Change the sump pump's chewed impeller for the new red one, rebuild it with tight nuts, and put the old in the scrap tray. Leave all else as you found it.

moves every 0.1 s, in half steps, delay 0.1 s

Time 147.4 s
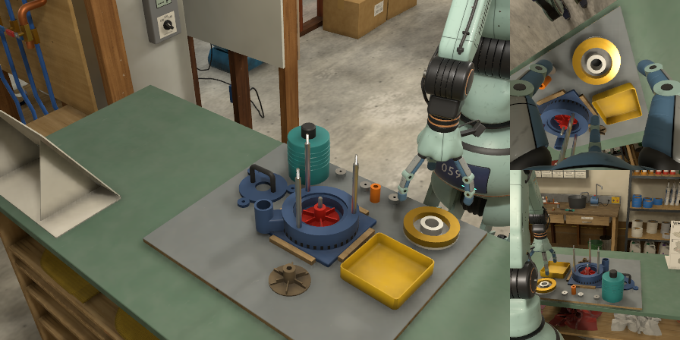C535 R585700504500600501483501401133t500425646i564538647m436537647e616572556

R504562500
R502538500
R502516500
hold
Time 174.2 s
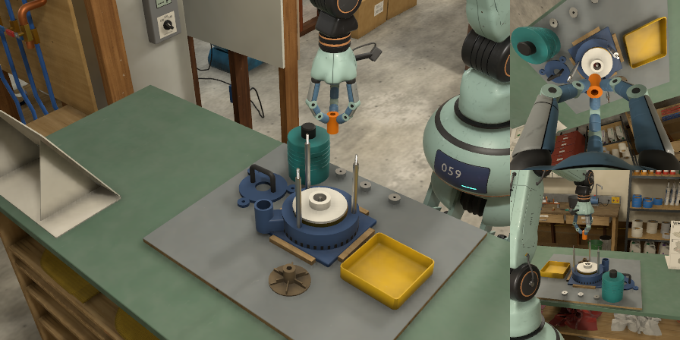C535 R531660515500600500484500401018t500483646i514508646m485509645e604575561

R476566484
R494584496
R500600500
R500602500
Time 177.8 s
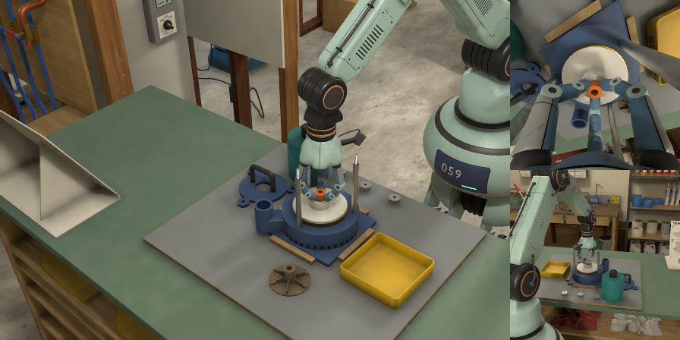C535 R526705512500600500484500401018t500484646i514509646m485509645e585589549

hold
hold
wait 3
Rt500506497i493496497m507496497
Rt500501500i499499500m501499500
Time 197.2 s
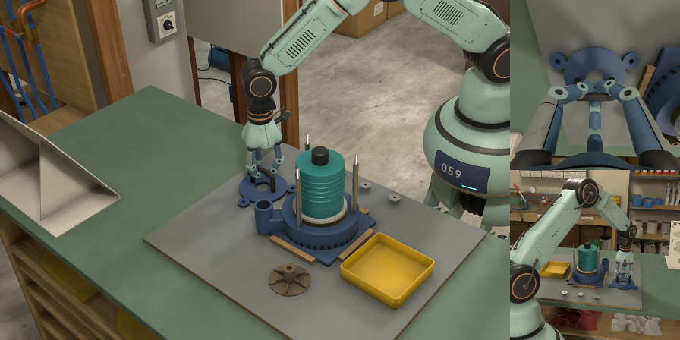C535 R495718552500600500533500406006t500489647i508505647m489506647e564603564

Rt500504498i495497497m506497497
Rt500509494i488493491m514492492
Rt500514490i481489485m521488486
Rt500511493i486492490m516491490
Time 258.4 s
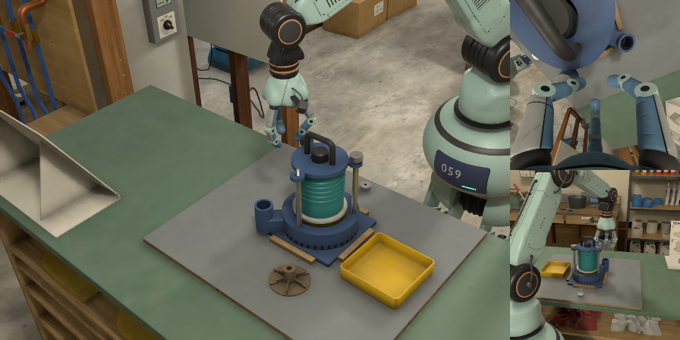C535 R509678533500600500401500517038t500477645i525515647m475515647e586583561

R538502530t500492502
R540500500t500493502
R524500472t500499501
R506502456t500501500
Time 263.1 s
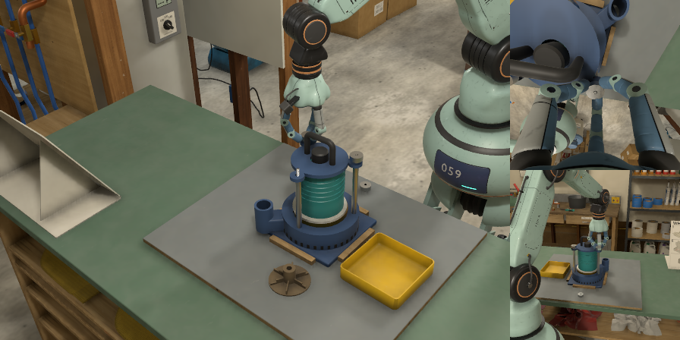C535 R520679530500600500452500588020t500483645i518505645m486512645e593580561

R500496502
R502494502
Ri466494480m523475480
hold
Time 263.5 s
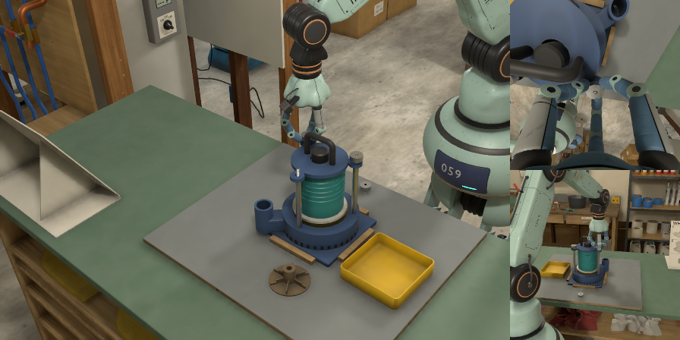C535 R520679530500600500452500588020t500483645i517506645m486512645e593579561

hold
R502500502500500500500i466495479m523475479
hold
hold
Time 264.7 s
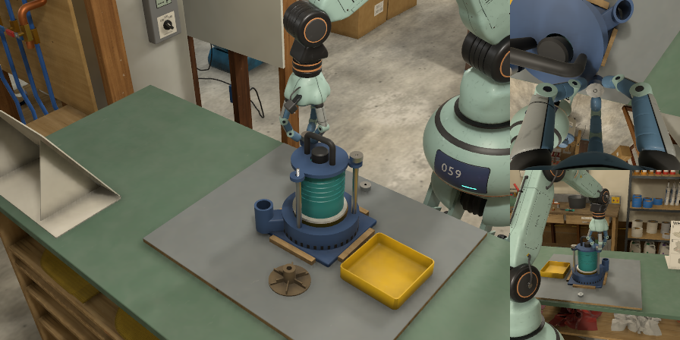C535 R521678530500600500444500583031t500477646i522510646m480513646e594579561

Ri503504500m495501500
hold
R500498500
R500480500
R500458500
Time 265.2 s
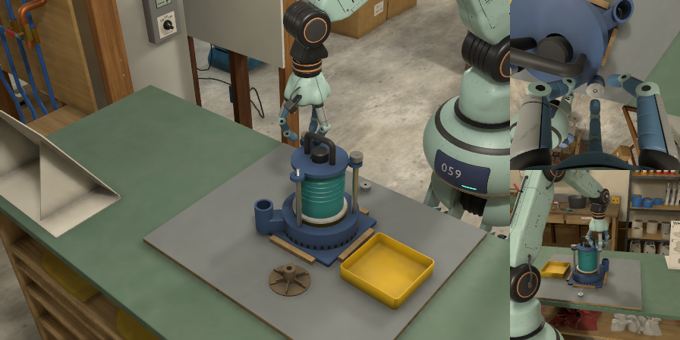C535 R521677530500600500444500583044t500470646i526515646m474515646e594579561

R500434500t500500501
R502418500500498500500t500499500
R512420506500484500500t500505499i492496498m508495498
R526434512500472500500t500501500i499500500m500500501
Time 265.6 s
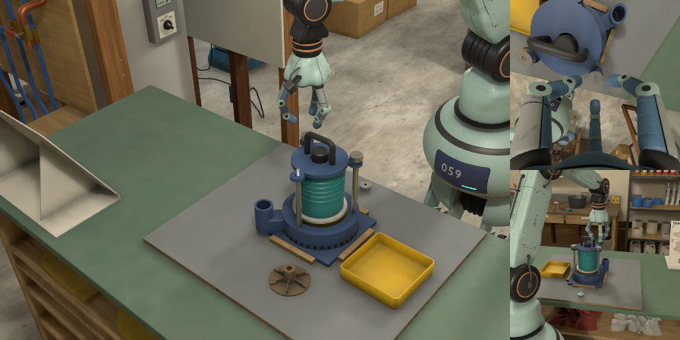C535 R521665530500600500443500582044t500470646i526515646m474515646e598577563

R544456518500466498500t500509497i489494496m511494496
R560478525500464498500t500499501i503502501m497502501
R564502527500462500500
R564520527500462500500
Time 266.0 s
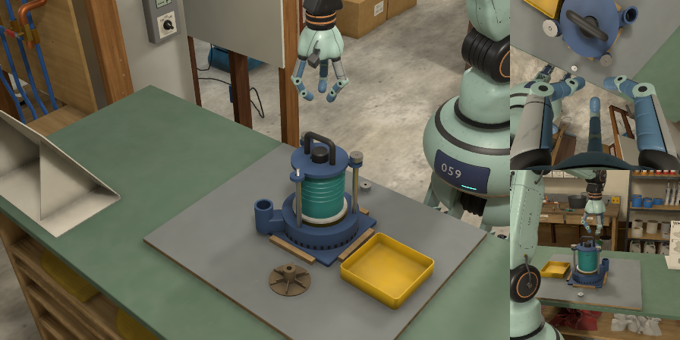C535 R529655534500600500425500566030t500475645i519511644m481511644e608572567

R560536525502464500500
R554548522502464498500
R546554518500462498500
R540560516500462500500
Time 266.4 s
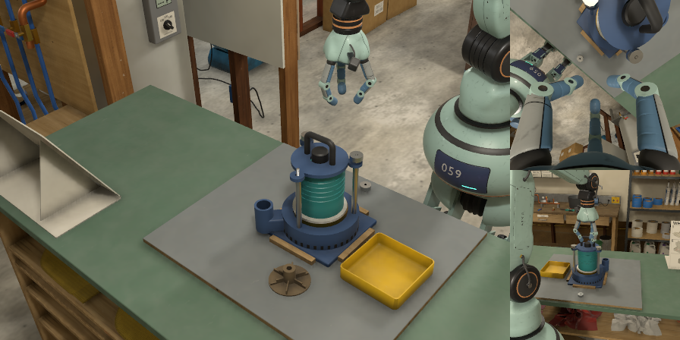C535 R544663540500600500408500540041t500472647i525514646m475515646e619569572

R534564514500464500500
R530568512500464500500
R526568510500464500500
R522570508500464500500
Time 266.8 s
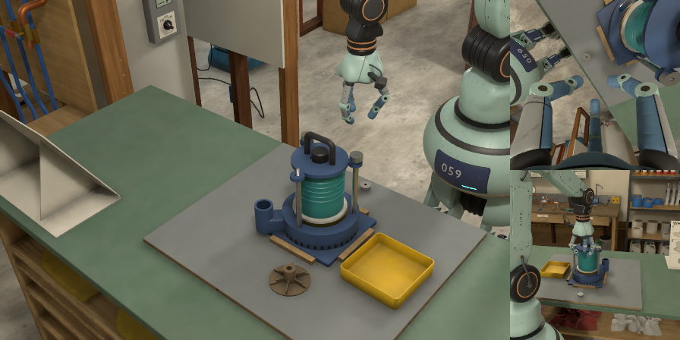C535 R550676543500600500401500516041t500472647i525514646m475515646e619569572

R518572508500464500500
R516574506500462500500
R514574504500462500500
R510574504500464500500
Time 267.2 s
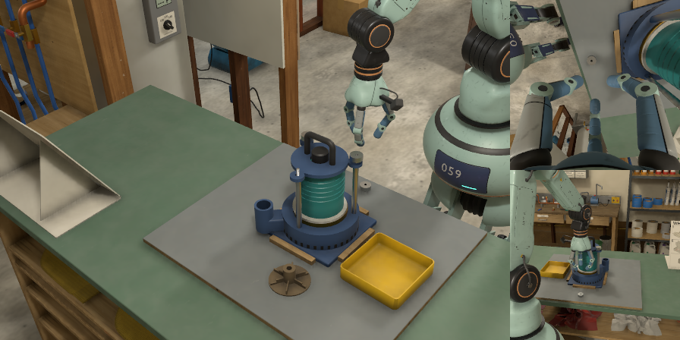C535 R554691544500600500401500488042t500471647i525514646m475515646e614570569

R508574504500464500500
R506572502500464500500
R504570502500464500500
R502566502500468500500
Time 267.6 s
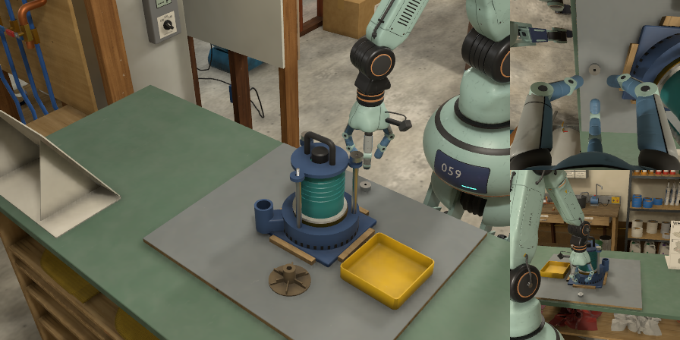C535 R556707545501600500408500461042t500471647i525514646m475515646e603574564

R500554500500478502500
R500536500500488502500
R500516500
R500504500
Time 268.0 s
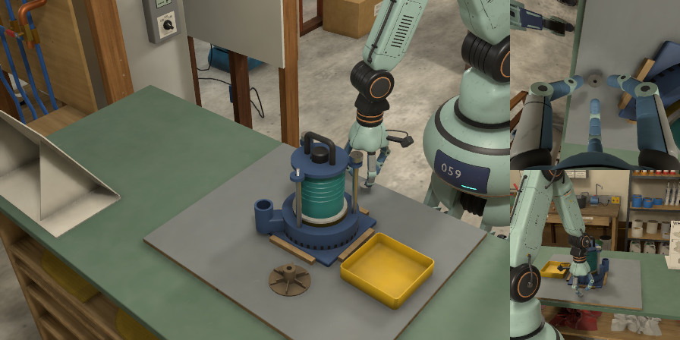C535 R557719545500600500416500446042t500471647i525514646m475515646e594579560

hold
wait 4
R500502500
hold
hold
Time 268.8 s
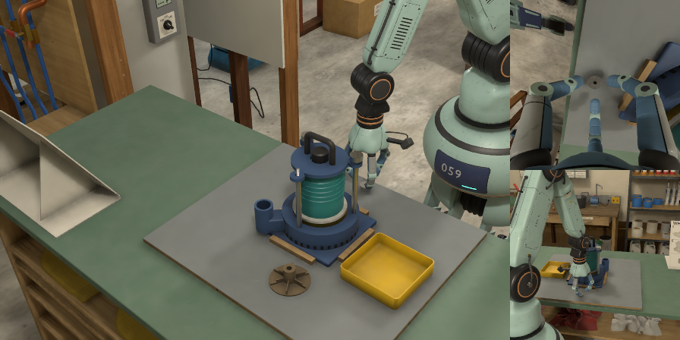C535 R557720545500600500416500446042t500471647i525514646m475515646e594580560

hold
R500502500
R500508500
R500512500
R498512500
R500510500
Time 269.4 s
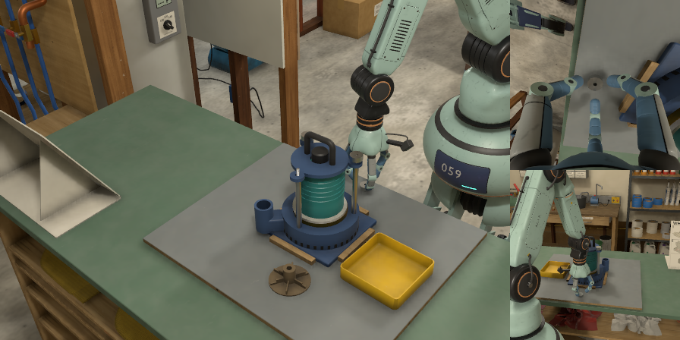C535 R557721545500600500416500446042t500471647i525514646m475515646e592580559

R500510500
R500510500
R500510500
R500510500
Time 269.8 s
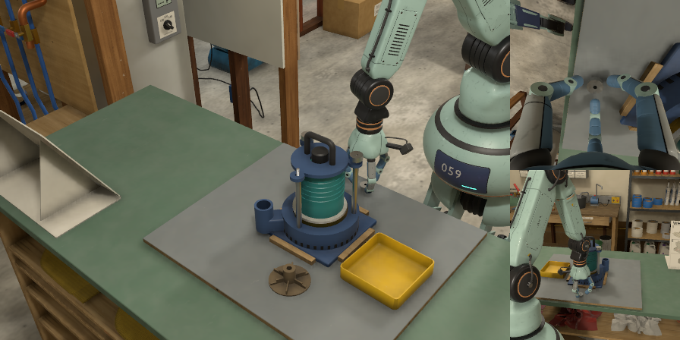C535 R556724545500600500416500446042t500471647i525514646m475515646e590582558

R500512500
R500512500
R500510500
R500508500
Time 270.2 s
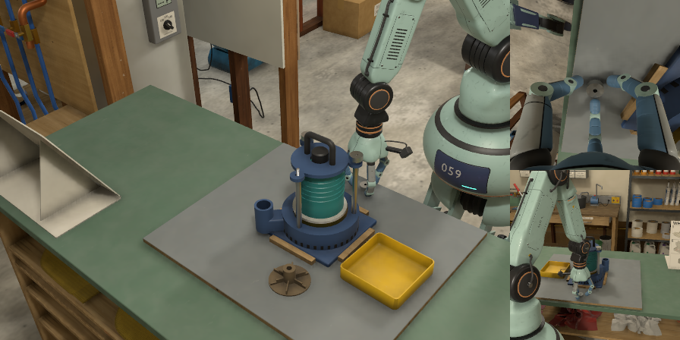C535 R557726545500600500416500446042t500471647i525514646m475515646e588583558

R500510500
R500500500
hold
hold
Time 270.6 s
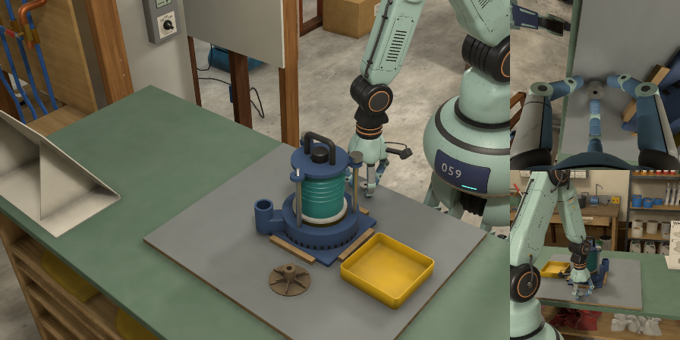C535 R557727545500600500416500446042t500471647i525515646m475515646e588584557

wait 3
Rt500507500i494496500m506497500
Rt500512500i490494500m510494500
Rt500512500i490494500m510494500
Rt500501500i497498500m502498500
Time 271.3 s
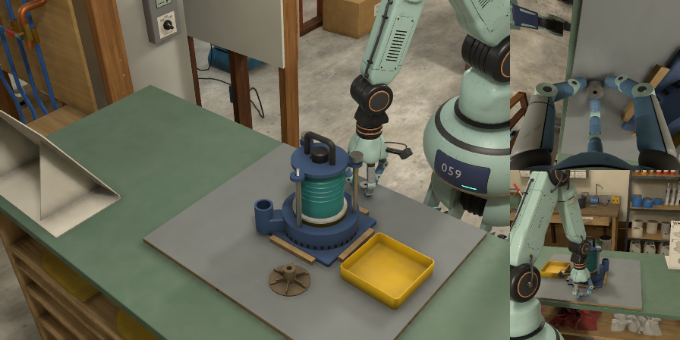C535 R557727545500600500416500446025t500481647i519511647m482511647e588583557

Rt500503498i495497497m504497497
Rt500507496i491495495m508495495
Rm509495495
hold
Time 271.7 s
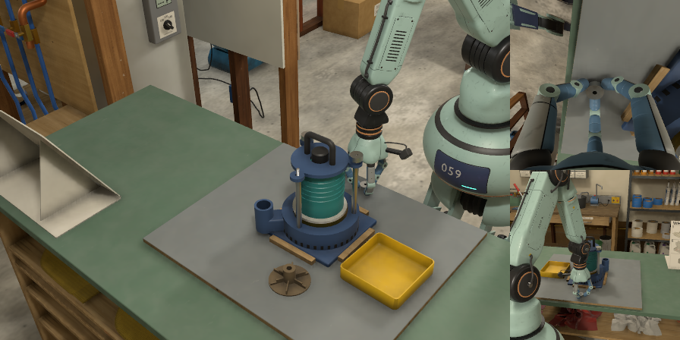C535 R557727545500600500416500446022t500481646i517510646m483510645e588584557

R500494500500498500500m508495497
R500476500500492500500
R500452500500484500500
R498430498500476500500
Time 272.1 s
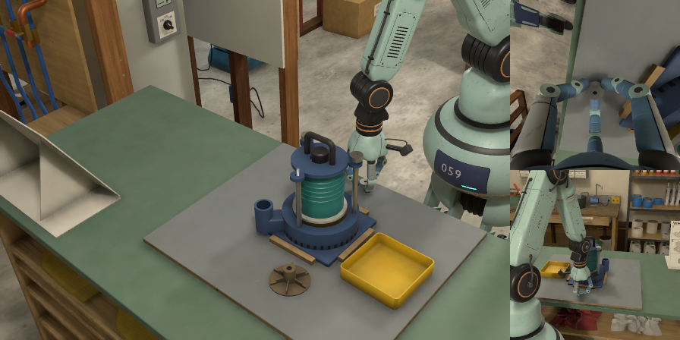C535 R556722545500600500420500440022t500482646i517510646m483510646e592580559

R496416496500468500500
R494408494502464500500
R494406492502462498500
R490406488500460498500
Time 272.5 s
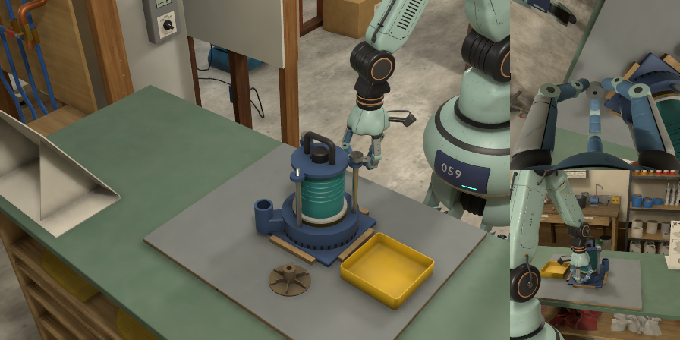C535 R555705544500600500435500424022t500482646i517510646m483510646e603574564

R486408486500462500500
R482408482500462500500
R480410478500462500500
R474414472500462500500
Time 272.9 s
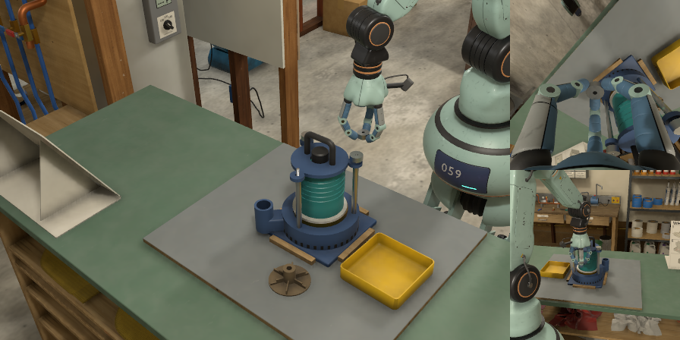C535 R552684541500600500459500409022t500482646i517510646m483510646e615570569

R468418466500462500500
R462422462502462498500
R458428458502462500500
R452436450500462500500
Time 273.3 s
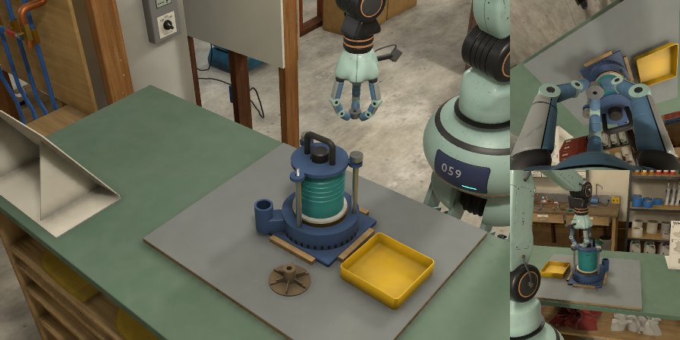C535 R545666533500600501487501401022t500482646i517510646m483510646e617569570

R448446444498462500500
R443458439500462500500
R439470435500462500500
R437484431500462500500
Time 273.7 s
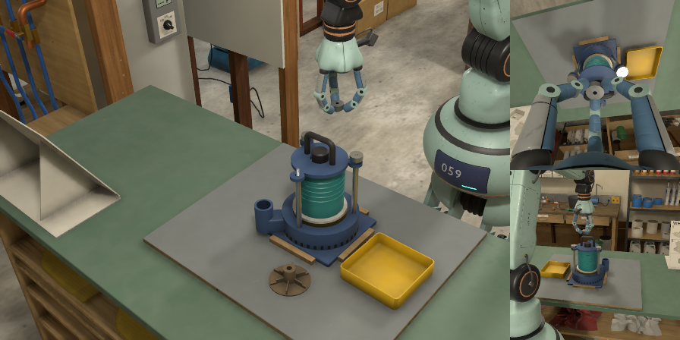C535 R534655521500600501516501401022t500482646i517510646m483510646e609572564

R437498431498462500500
R437514433498462500500
R439530437498462502500
R450548448500464502500
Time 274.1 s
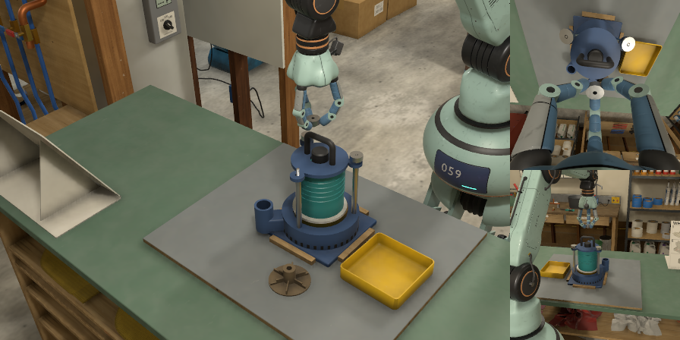C535 R520656506501600501544500410022t500482646i517510646m483510646e594581554

R462556460500468502500
R480548478498480502500
R492534494498490502500m509496496
R500516500
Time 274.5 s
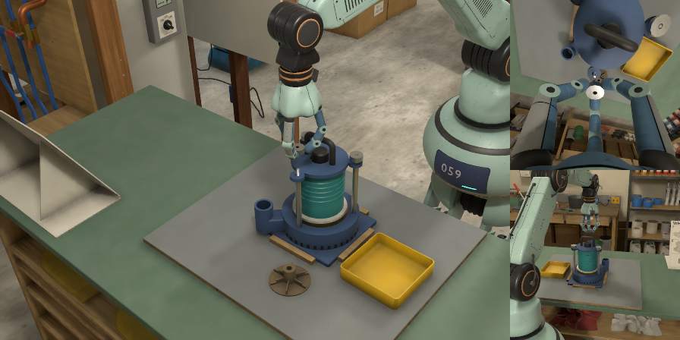C535 R513668499500600500561500421022t500482646i517510646m483510646e584590547

R500504500
hold
hold
hold
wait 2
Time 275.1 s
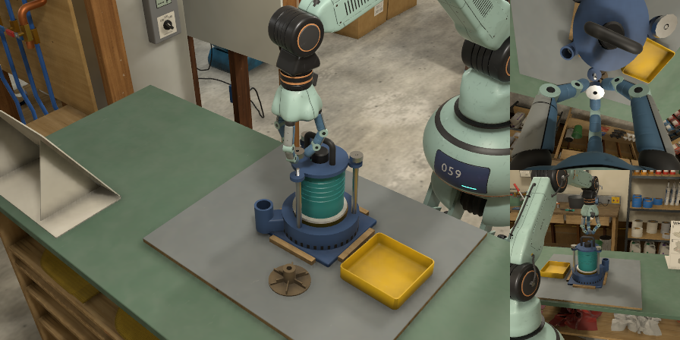C535 R513668498499600500561500421022t500482646i517510646m483510646e585590547

Rt500508497i490495496m511493495
R500506502t500511495i486493493m514491492
R500510502i486492493m515491492
R500512502i486492493
R500512500
R500510500
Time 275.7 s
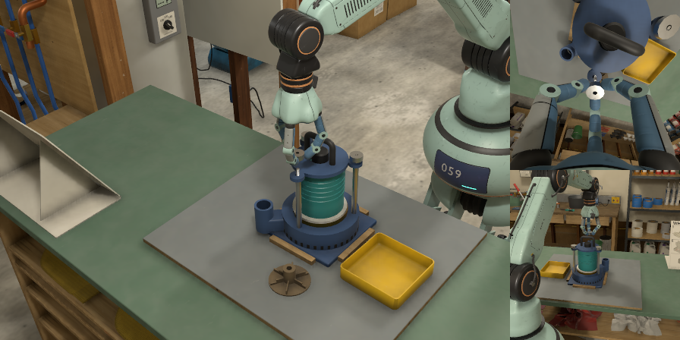C535 R513670499500600500561500421021t500482646i517510646m484510646e584590547

R500510500
R500510502
R500512502
R500510500
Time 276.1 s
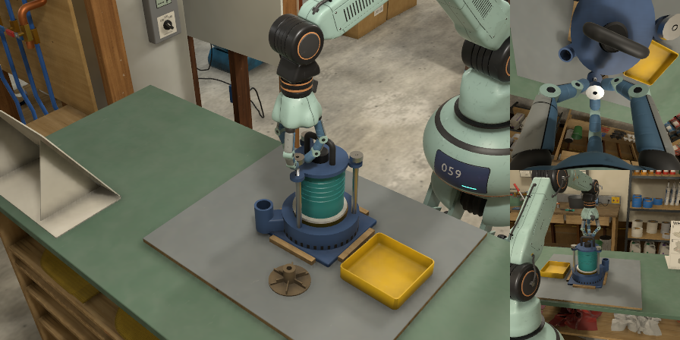C535 R513673499500600500561500421021t500482646i517509646m484510646e584591547

R500510500
R500510500
R500510500
R500510500
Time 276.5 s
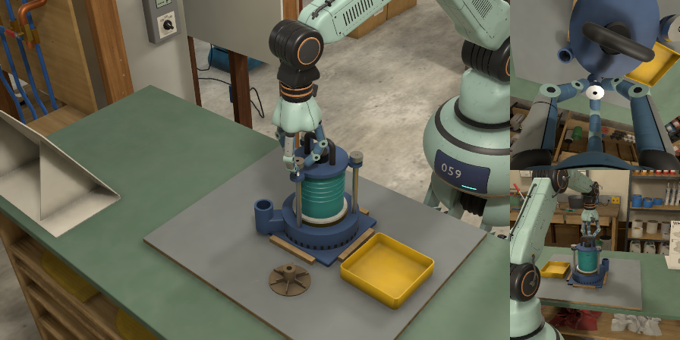C535 R513675499500600500561500421021t500482646i517509646m484510646e584591546

R500510500
R500512500
R500512500
R500510500
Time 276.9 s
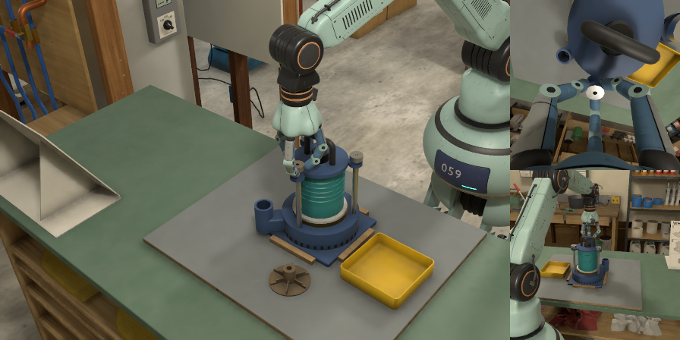C535 R513677499500600500561500421021t500482646i516509646m483510646e583591546

R500508502
R500504502
R500500500
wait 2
R500500502
Ri486493493m515491491
hold
R500500502500502500500t500511495i485493493m516490491
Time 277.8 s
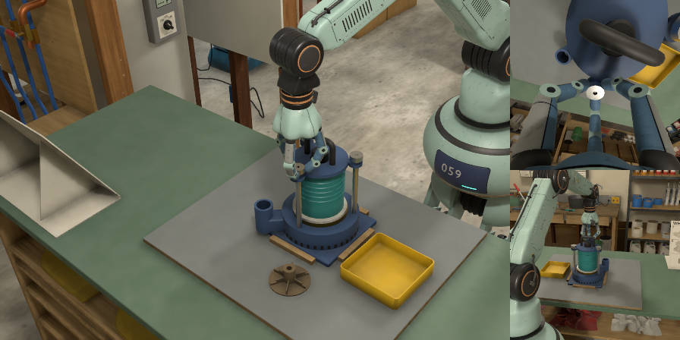C535 R513678499499600500561500421021t500482645i516510646m483510646e583592546

R500500502500534500500t500518490i477487485m525485483
R500500500500578498500t500522488i473485482m529483479
R500500500500604498500i472485481m529482478
R500500500500610500500t500520490i475487484m526484482
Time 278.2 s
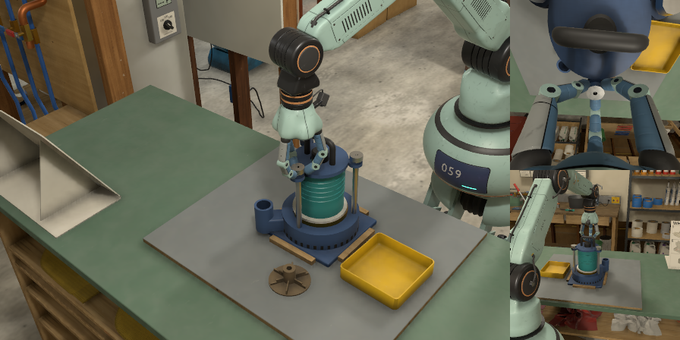C535 R513678499500600500528500404020t500483645i516509645m484510645e583592546

R500500500500578500500t500509496i488494494m513492493
R500500500t500499500i500501500m499500500
R500500500500504500500t500497500i502502500m498501500
R500500500500494500500t500495500i503502500m496502500
